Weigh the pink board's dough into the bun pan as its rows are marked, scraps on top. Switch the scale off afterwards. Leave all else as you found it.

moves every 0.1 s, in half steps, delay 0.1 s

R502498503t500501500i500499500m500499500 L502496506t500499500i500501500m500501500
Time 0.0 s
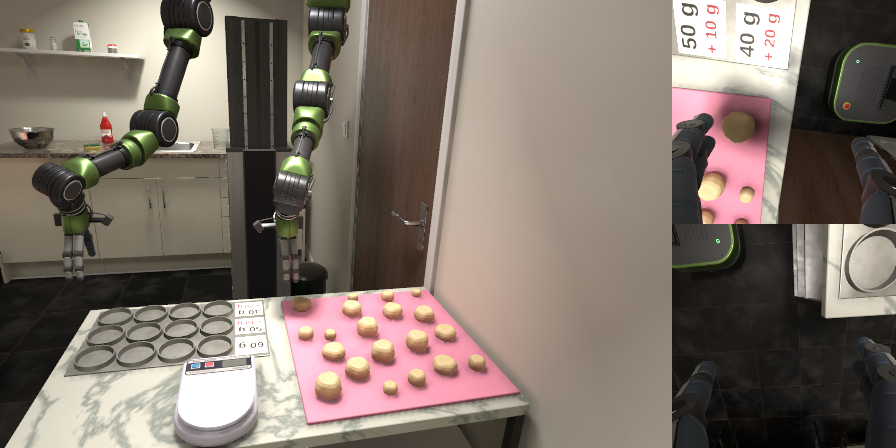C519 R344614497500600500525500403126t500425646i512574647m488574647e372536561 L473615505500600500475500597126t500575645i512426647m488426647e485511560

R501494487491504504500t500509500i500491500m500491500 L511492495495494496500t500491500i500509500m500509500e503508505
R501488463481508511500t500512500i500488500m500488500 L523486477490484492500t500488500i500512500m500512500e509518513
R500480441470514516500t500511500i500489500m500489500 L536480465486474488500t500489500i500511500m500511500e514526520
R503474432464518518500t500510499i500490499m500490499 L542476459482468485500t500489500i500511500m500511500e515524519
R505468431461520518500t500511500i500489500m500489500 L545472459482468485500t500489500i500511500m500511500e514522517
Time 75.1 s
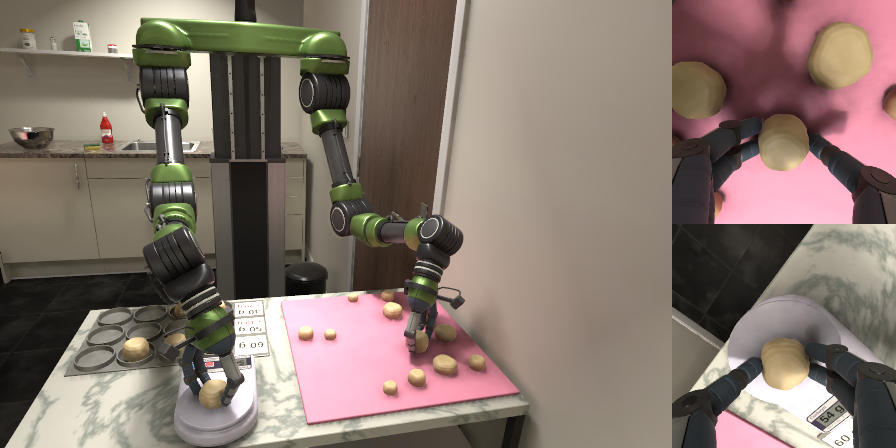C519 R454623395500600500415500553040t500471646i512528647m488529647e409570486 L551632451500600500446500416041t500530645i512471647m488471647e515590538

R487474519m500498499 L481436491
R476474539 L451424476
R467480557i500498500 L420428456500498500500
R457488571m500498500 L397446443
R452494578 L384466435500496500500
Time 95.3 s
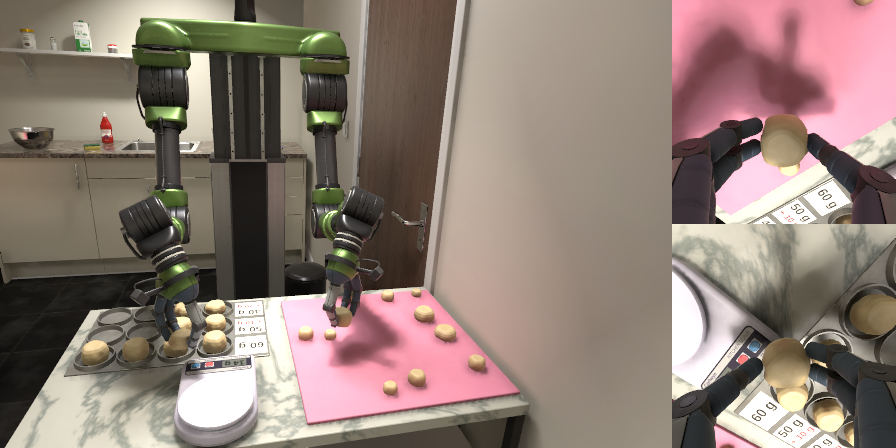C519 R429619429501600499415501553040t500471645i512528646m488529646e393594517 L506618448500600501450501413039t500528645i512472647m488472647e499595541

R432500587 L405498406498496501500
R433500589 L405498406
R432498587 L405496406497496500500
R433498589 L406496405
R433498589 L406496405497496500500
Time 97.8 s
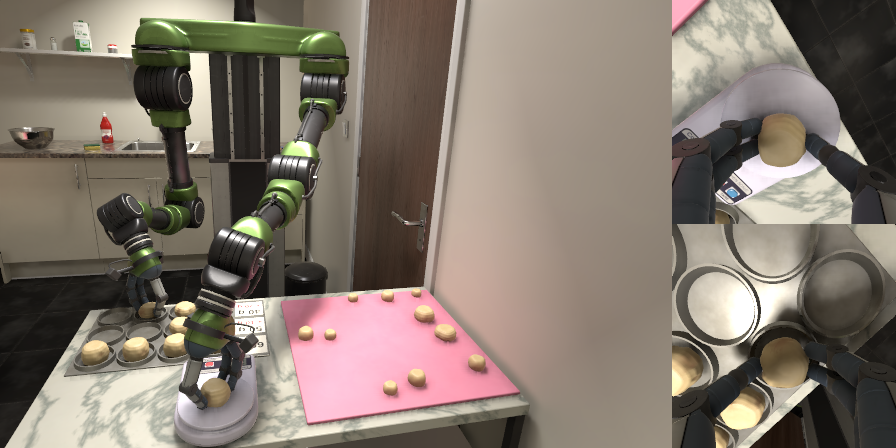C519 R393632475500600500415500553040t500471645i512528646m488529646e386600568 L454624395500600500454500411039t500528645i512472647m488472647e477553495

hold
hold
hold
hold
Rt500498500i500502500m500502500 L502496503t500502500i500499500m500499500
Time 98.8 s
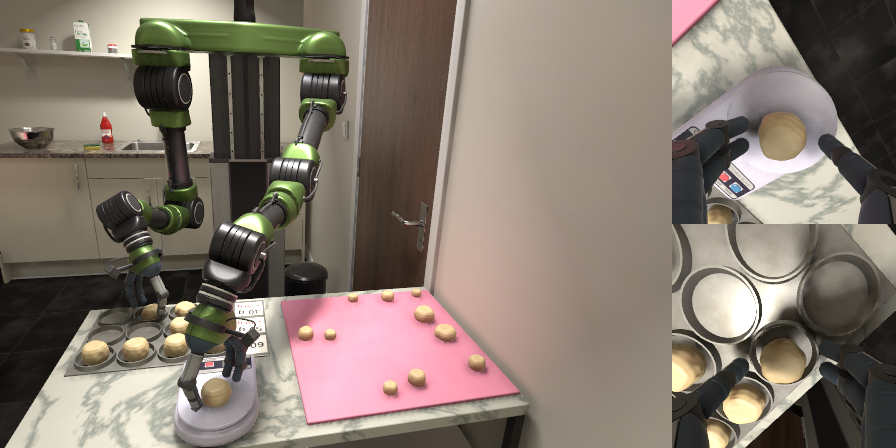C519 R393630475500600500415500553074t500454646i512545647m488545648e386600567 L455620396500600500454500411073t500546646i512456647m488455647e478556497

R537428459i500503500 L579478550500498497500
R549440444 L597488559500496497500
R558454433 L608494566499494496500
R562466425 L613498570499494496500
R564476424 L615500573499494496500
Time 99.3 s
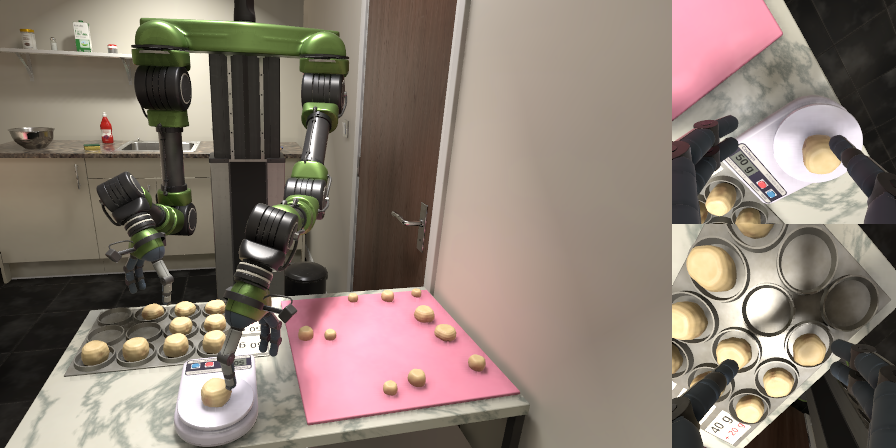C519 R400617466500600500415500553088t500447645i512552647m488552646e384602552 L470615405501600499456500410087t500553646i512449647m488448646e485571507

R565482422 L615498573499494496500
R565486422 L617498572500492497500
R567490421 L615498571500492497500
R566494420 L615500571499494496500
R564496421 L614500572499494496500
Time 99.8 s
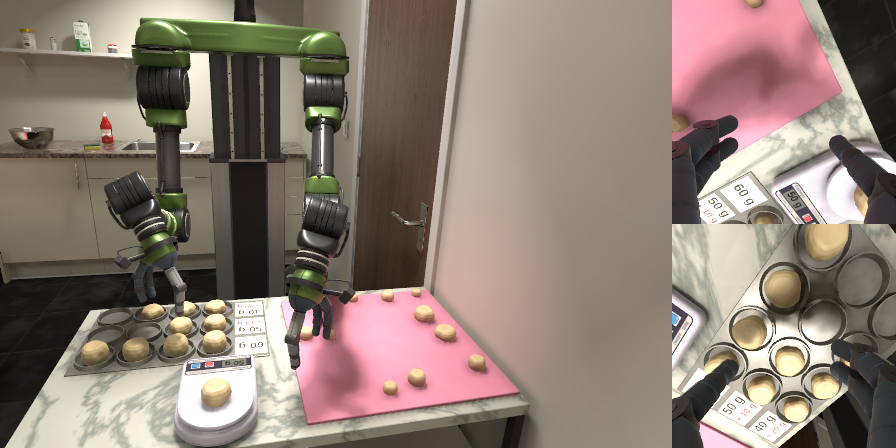C519 R413613449500600501415500553088t500447645i512552647m488552646e387599533 L495615419504600498460500408087t500553646i512449647m488448646e495583520

R564498421 L614500572499494496500
R565498422 L614498572499494496500
R565498422 L615498571499494496500
R564498421 L615498571499494496500
R564498421 L615498571499494496500
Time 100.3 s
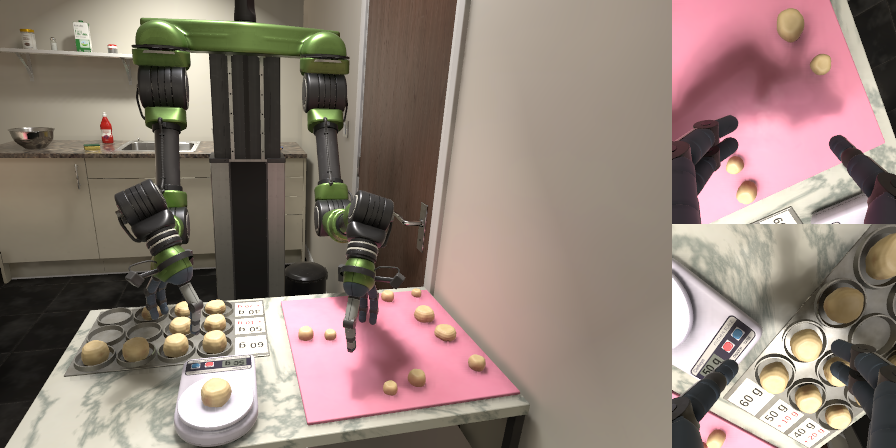C519 R427613431500600501415500553088t500447645i512552647m488552646e393594516 L520615433507600497464500407087t500553646i512449647m488448646e503589531

R564498421 L614500572500494497500
R564496421 L613498570499494496500
R564498421 L613500570499494496500
R563498422 L614502572
R562498425 L613504570499496498500
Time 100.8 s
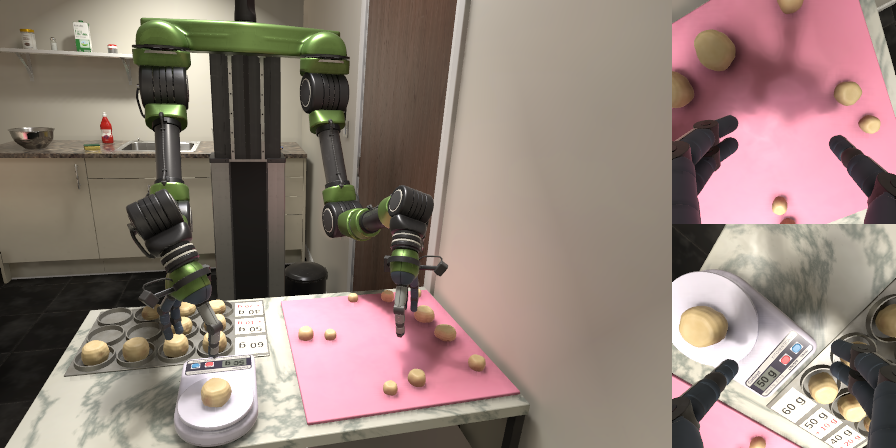C519 R441613414500600501415500553088t500447645i512552647m488552646e401585501 L544615447509600497468500405087t500553646i512449647m488448646e510592539

R557498428 L609514568
R552500434 L600524562
R542504449 L576536549
R531506461 L550542533
R517506479 L523532518
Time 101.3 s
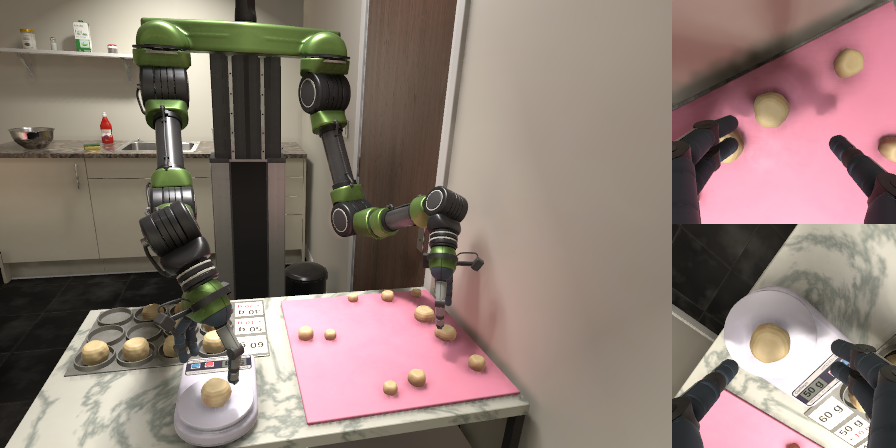C519 R453614399500600501415499553088t500447645i512552647m488552646e408572488 L567619460510599496470500405087t500553646i512449647m488448646e517592544

L509516509
hold
hold
hold
hold
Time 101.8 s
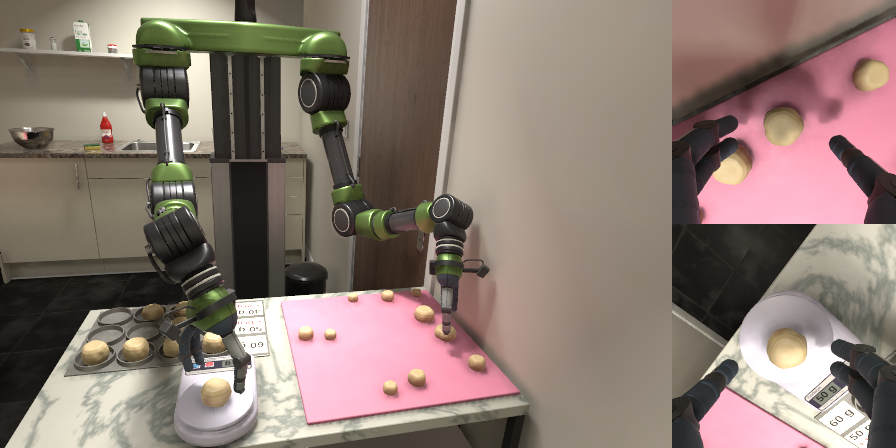C519 R455614396500600500415500553088t500447645i512552647m488552646e409569486 L570624462510599497470500405087t500553646i512449647m488448646e517593546

hold
L496498501
L494496499
hold
hold
L498498501
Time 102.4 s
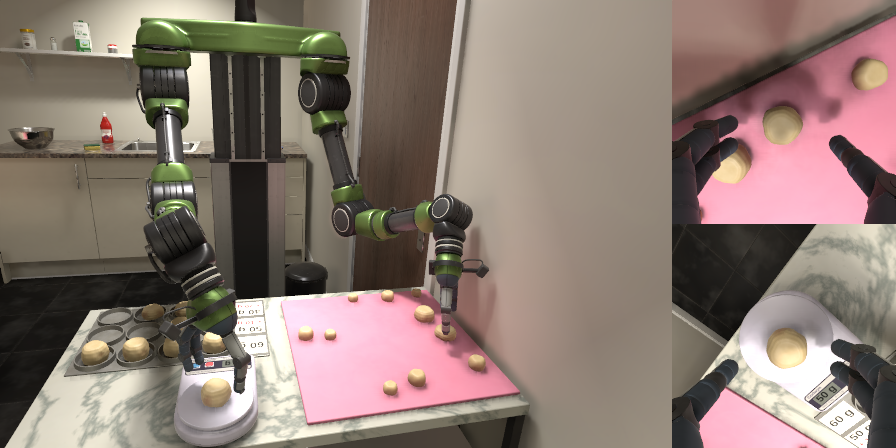C519 R455615396500600500415500553088t500447645i512552647m488552646e409569486 L569623462510599497470500405087t500553646i512449647m488448646e517593546

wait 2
R497520502500502500500t500509500i500492500m500491500 L501522502t500492500i500508500m500509500
R495540503t500512500i500488500m500488500 L501544502t500488500i500511500m500512500
R495550503t500512500i500488500m500488500 L501554502t500488500i500511500m500512500
R497542502t500512500i500488500m500488500 L498546501t500488500i500511500m500512500
Rt500512500i500488500m500488500 L498528501t500488500i500512500m500512500
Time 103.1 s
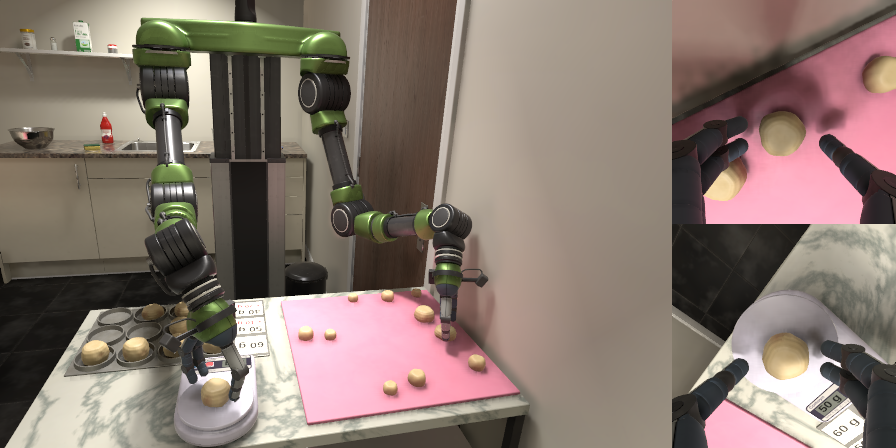C519 R455621396500600500416500554066t500458645i512541647m488541646e409570486 L570630462510599497470500405065t500542646i512459647m488460646e516593546

R498510501t500512500i500488500m500488500 Lt500488500i500512500m500512500
Rt500504500i500496500m500497500 Lt500493500i500508500m500507500
Rt500502500i500498500m500499500 Lt500498500i500502500m500502500
Rt500502500i500498500m500498500 Lt500498500i500502500m500502500
hold
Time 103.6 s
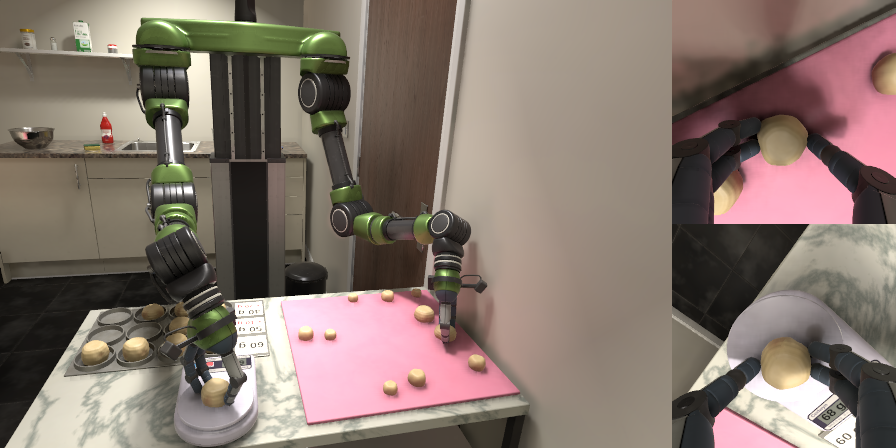C519 R455623396500600500416500554045t500469645i512531647m488532647e409570486 L570633462510599497470500405043t500530646i512470647m488470647e516594547

Li500502499
Lt500498499
Rt500502500i500498500m500498500 Lt500498499m500502499
Lm500502500
R497496502 L497494502
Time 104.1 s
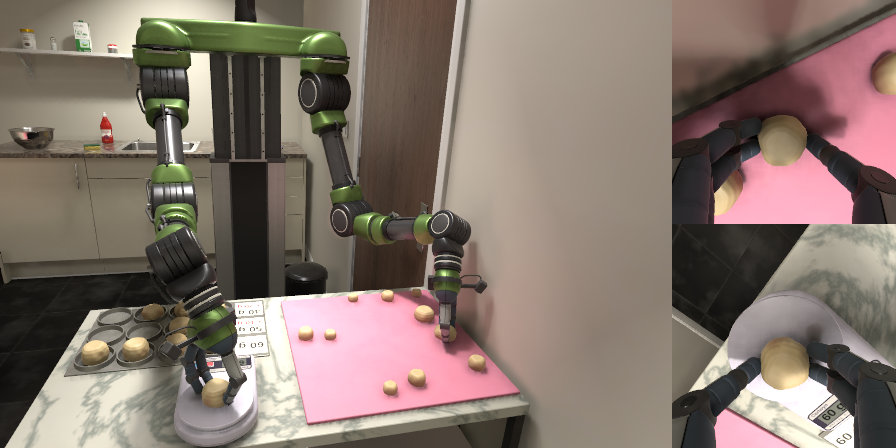C519 R455623396500600500416500554041t500471646i512530647m488529647e409570486 L570633462510599497470500405040t500529645i512471646m488471646e516594547

R496488505m500498500 L497474502
R491478509i500498500 L492450499
R479474522t500502499 L469430483
R465476537 L440424466500502500500i500501500
R450484550i500498499m500498499 L410436448500504500500
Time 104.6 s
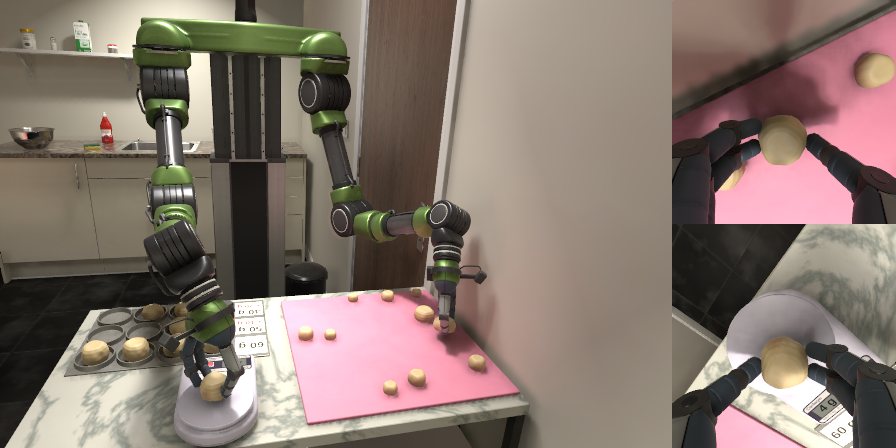C519 R453620398500600500416500554040t500472645i512529647m488528647e408572488 L567625461510599497470500405040t500528645i512471646m488471647e516593546

R441490559t500502500 L391454439500508500500
R436496565 L382474433500510500500
R433498569 L379486431500510500500
R432498570m500499500 L380494430500510500500
R435498570 L379496431500510500500
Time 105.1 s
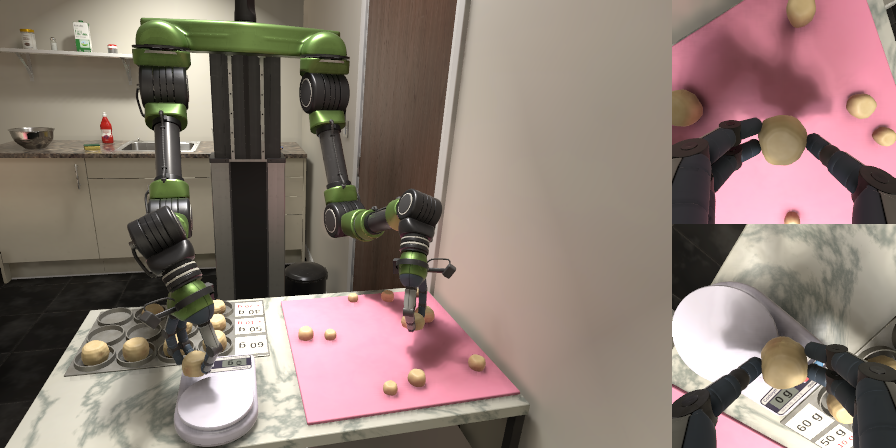C519 R441619410500600500416501554039t500472645i512528646m488528646e401583499 L545618447510599496464500407040t500528645i512471646m488471647e511592540

R433498569 L380498433500510500500
R433498569 L380496433500510500500
R432498570 L380498430498510501500
R432500570 L380498430498510501500
R433500571 L380498430498510501500
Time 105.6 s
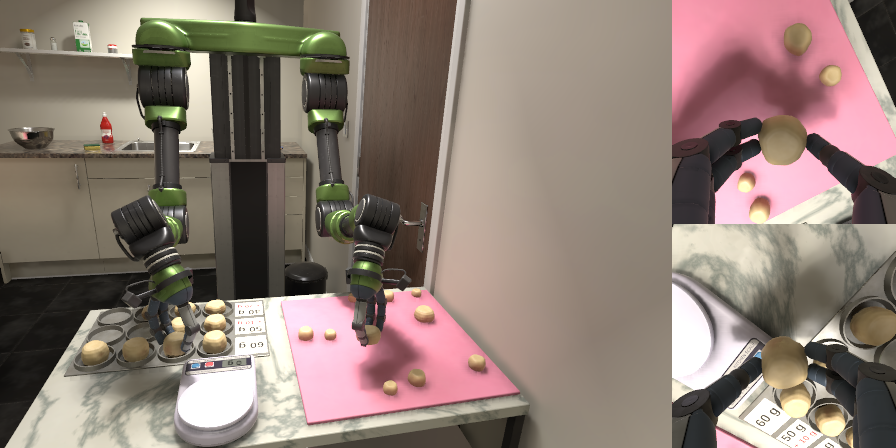C519 R427618425500600500416501554039t500472645i512528646m488528646e394592512 L519618433510599496458501409040t500528645i512471646m488471647e503590532

R435500570 L380498433500510500500
R435498570 L380498433500510500500
R433498569 L381496432498510501500
R433500569 L381498432498510501500
R435504570 L381498432498510501500
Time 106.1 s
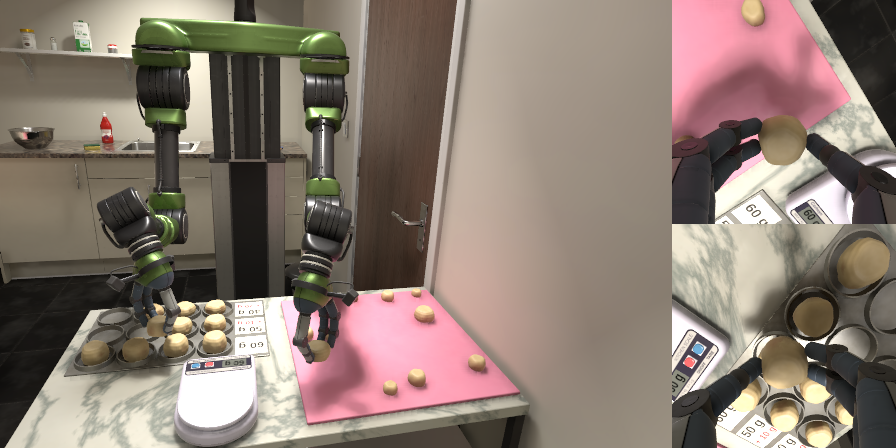C519 R413619439500600500416501554039t500472645i512528646m488528646e388598526 L494618418509599496451501413040t500528645i512471646m488471647e495584521

R436510569 L380498433497508500500
R438518568 L382496433497508500500
R445530561 L382496433
R452542551 L386498436
R470550533 L397506443
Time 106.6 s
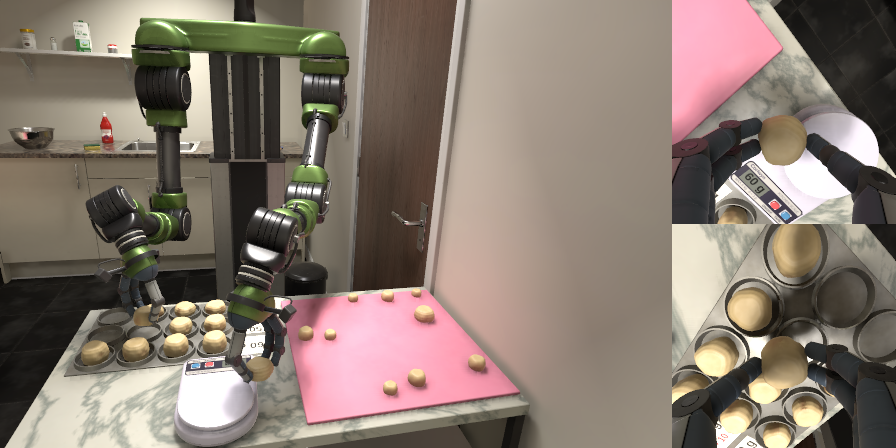C519 R400622453500600500416500554039t500472645i512528646m488528646e384601541 L469618404510599495447501415040t500528645i512471646m488471647e484572509

R484552519 L414514450
R496544508 L444526469
R501532504 L470532485
R502518503 L492526499
R502506503498500501500
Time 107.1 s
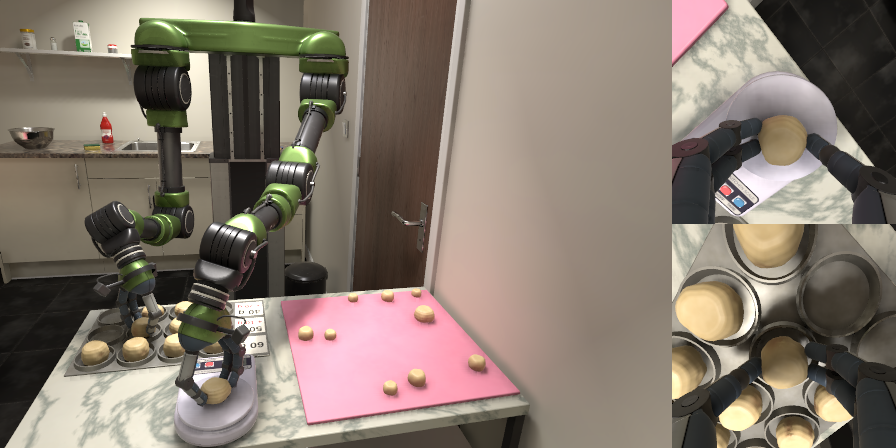C519 R397632456500600500416500554039t500472645i512528646m488528646e384601548 L454622395510599495447501415040t500528645i512471646m488471647e476557498

hold
hold
hold
hold
L502498503
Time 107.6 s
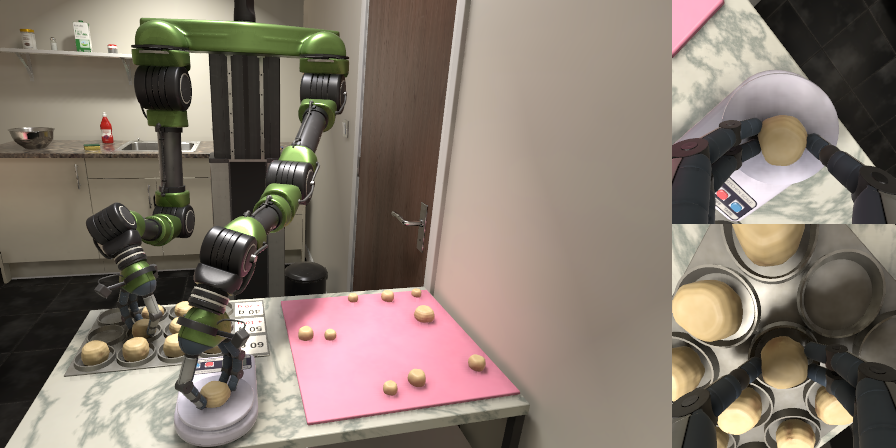C519 R397632456500600500416500554038t500472645i512527646m488528646e384601549 L454624395509599494446500416040t500528645i512471646m488471647e476557498

R504500502 L503498505
hold
L503498505
hold
R501498502
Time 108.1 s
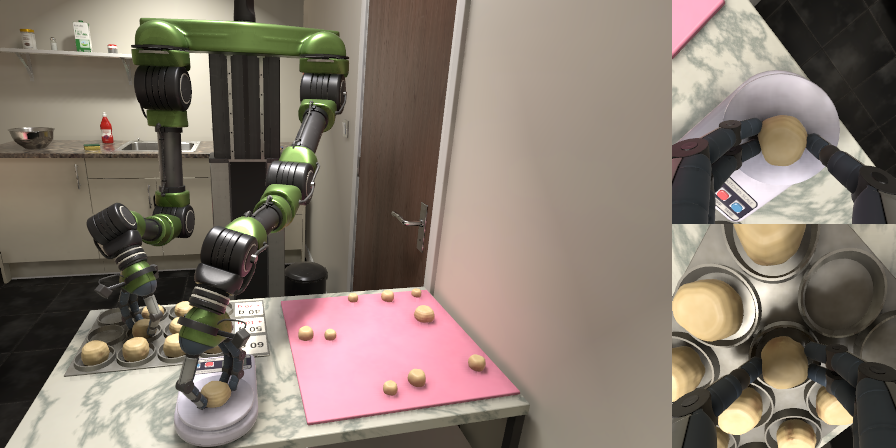C519 R398633456500600500416500554038t500473645i512528646m488528646e384601549 L454624395509599494446500416040t500528645i512471646m488471647e476557498

hold
hold
Rt500499500i500501500m500501500 Lt500501500i500499500m500499500
R501494502t500489501i500511501m500510501 L502492503t500510501i500490501m500490501
R501482502t500478501i500521501m500520501 L505472507t500521501i500480501m500480500
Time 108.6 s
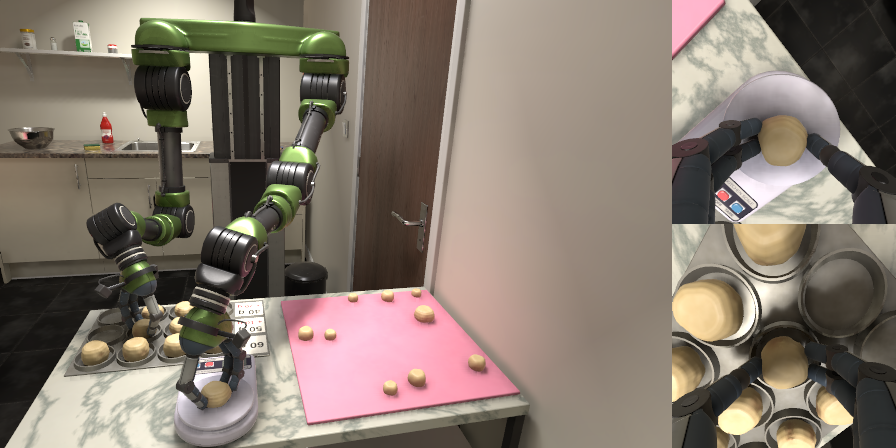C519 R398633456500600500416500554039t500473645i512528646m488529647e384601549 L454624395509599494446500416041t500529645i512471646m488471647e476557498

R503468500t500475500i500523500m500522500 L511452512t500522500i500479500m500479499
R508450497t500482499m500517499 L527448525
R515436490i500508499 L550458543501498502500m500492499
R527432476 L574476563501494502500
R540438462t500499500m500501500 L590488576502490503500
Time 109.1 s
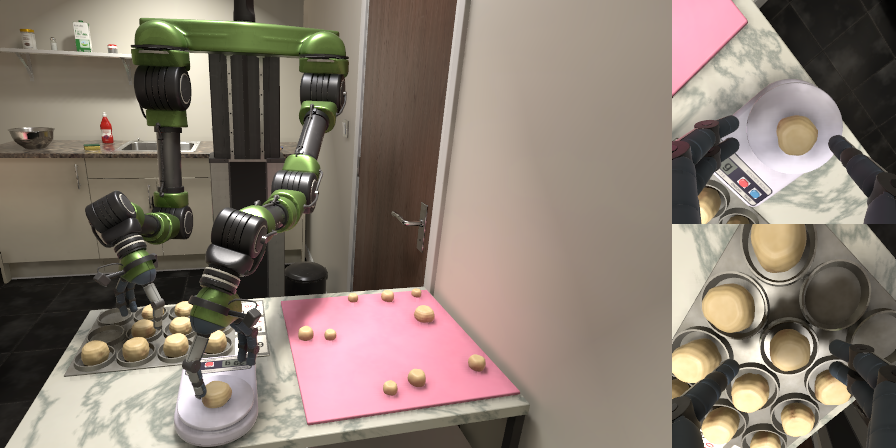C519 R399624455500600500416500554087t500447645i512551646m488552647e384601546 L460616400509599494447500415086t500552645i512449647m488449646e478564502

R552450452 L600494584502488503500i500499500
R557462445 L605496587502488503500
R559470441 L606498589502488503500
R561476440 L608500591502488503500
R562482439 L608500591502488503500
